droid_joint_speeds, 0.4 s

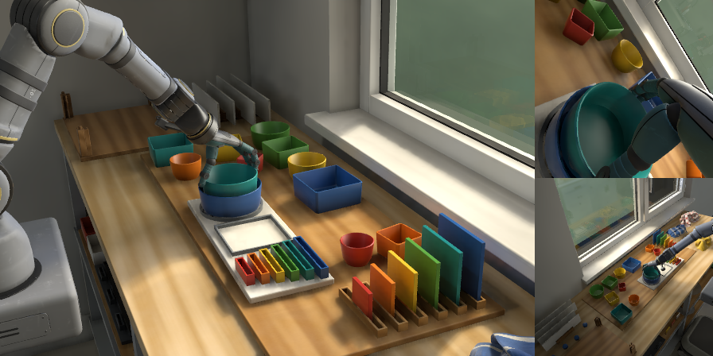R joints -10 29 21 107 -70 19 71, 517 220 95, 4 -4 -100, 96 27 3, 81, tips 13 -22 97, 18 99 98, 4 99 100. Torso joints 536. Base. Camera 134 -1038 651, 32 86 -39, 93 -36 -4

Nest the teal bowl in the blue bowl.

[-0.05, 0.04, -0.06, 0.00, -0.10, -0.03, 0.11, 0.00, 0.000, 0.000, 0.000, 0.001, -0.003, 0.001, 0.000, 0.000, 0.000, 0.000, 0.000, 0.000, 0.000]
